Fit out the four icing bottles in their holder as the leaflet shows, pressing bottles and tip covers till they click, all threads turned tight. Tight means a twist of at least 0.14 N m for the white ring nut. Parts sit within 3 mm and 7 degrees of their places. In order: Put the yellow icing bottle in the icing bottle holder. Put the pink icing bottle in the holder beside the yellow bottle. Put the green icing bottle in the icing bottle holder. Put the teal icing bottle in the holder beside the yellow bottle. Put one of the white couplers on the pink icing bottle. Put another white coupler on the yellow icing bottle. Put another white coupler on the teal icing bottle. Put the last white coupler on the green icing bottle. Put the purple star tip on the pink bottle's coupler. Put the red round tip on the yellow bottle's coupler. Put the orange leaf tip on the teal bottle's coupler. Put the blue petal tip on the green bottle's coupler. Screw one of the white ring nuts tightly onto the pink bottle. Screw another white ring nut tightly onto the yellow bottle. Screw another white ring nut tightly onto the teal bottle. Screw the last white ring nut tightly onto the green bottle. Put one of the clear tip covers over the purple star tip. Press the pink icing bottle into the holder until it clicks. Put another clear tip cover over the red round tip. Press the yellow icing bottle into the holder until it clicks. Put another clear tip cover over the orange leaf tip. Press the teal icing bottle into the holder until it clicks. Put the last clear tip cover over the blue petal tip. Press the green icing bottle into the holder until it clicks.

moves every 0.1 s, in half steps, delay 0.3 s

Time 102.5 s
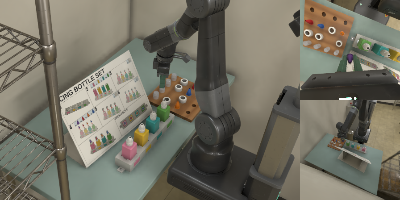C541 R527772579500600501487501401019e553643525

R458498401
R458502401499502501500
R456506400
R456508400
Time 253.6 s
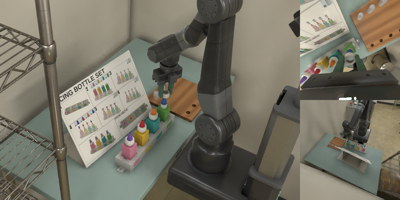C541 R531772568500600500584500554034e558640518

R500532500
R500524500
R501518499
R501516499
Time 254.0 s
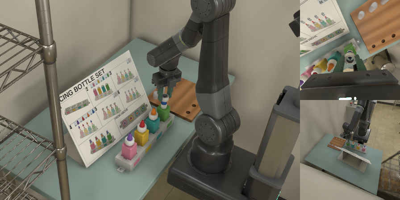C541 R531779568500600500584500554034e552642523

R501514499
R500512497
hold
R500502500
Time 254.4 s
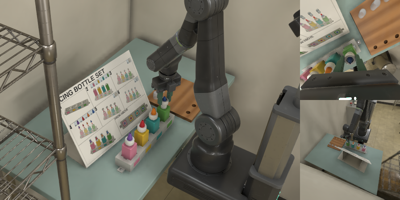C541 R531783568500600500584500554034e549644526

hold
hold
R500504500500522500500
R500504500500546500500
R500504500500574500500
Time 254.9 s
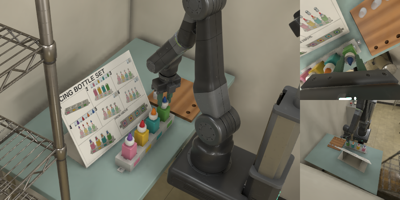C541 R531784568500600500584500554034e549644527

R500504500500594500500
R500504500500604500500
R500504500500606500500
R500504500500606500500
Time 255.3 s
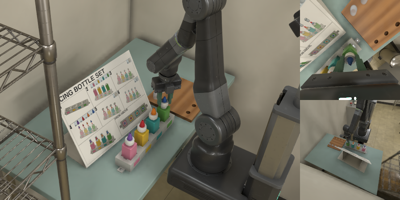C541 R531784568500600500599500516034e549644527

R500504500500606500500
R500504500500606500500
R500504500500606500500
R500504500500606500500
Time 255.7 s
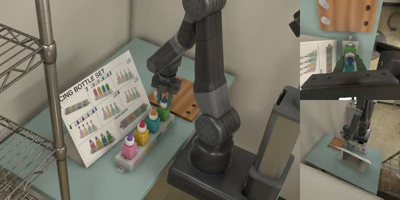C541 R532784568500600500581500442034e549644527

R500504500500606500500
R500504500500606500500
R500504500500606500500
R499504501500606500500
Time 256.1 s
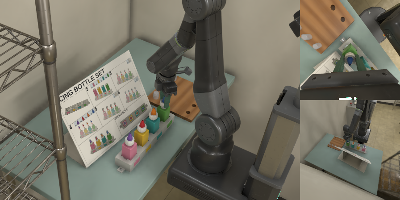C541 R532784568500600500517500401034e549644527

R499504501500606500500
R500504500501606501500
R500504500501606501500
R500504500500606500500
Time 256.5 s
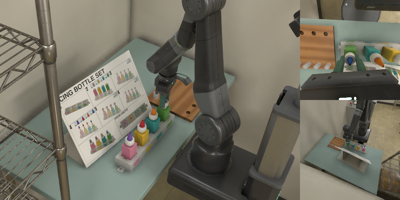C541 R532784568500600500442500418034e548644527

R500504500500606500500
R500502500501606501500
R500502500500606500500
R500504500500606500500
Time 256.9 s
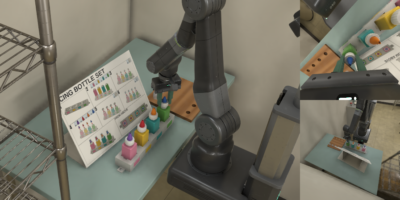C541 R531784568500600500402500483034e548644527

R500504500500606500500
R500502500500606500500
R500502500500606500500
R500504500501606499500
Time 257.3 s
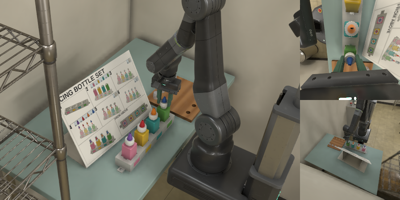C541 R531784568500600500418500557034e548644527

R500504500501606499500
R500504500500606500500
R500504500500602500500
R500502500500584500500
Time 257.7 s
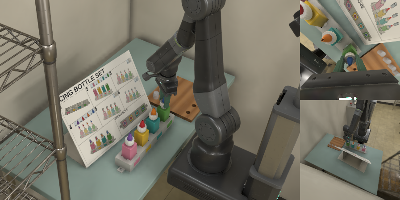C541 R531784568500600500482500598034e548644527

R500502500500560500510
R500502500500534500500
hold
hold
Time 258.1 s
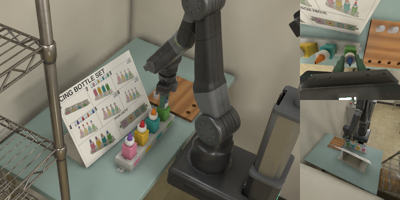C541 R531784568500600500547500588034e548644528

R501500499500496500500
R501500499500478500500
R500500500500456500500
R500498500500430500500
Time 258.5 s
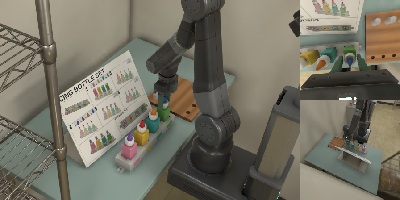C541 R531785568500600500555500584044e548644528

R500498497500408500500
R500500497500398500500
R500500500500398500500
R500500500500398500500
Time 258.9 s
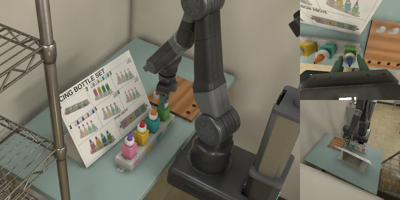C541 R531785568500600500518500598044e548644528

R501498499501398501500
R501498499500398500500
R501498499500398500500
R499500499500396500500
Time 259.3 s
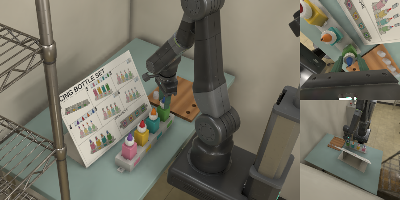C541 R531785568500600500445500583044e548644528

R501500499500396500500
R501500499500398500500
R501500499500398500500
R499498499500398500500
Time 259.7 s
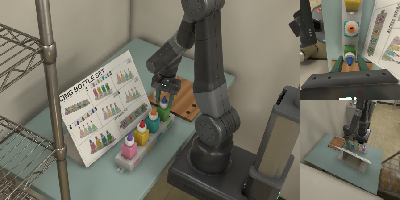C541 R531784568500600500402500521044e548644528

R499498499500398500500
R500498500500398500500
R501500499500396500500
R501500499500396500500
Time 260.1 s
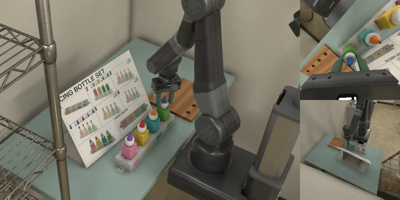C541 R531784568500600500415500448044e548644527

R501500499500398500500
R500498500500398500500
R500498500500398500500
R501500499501398501500
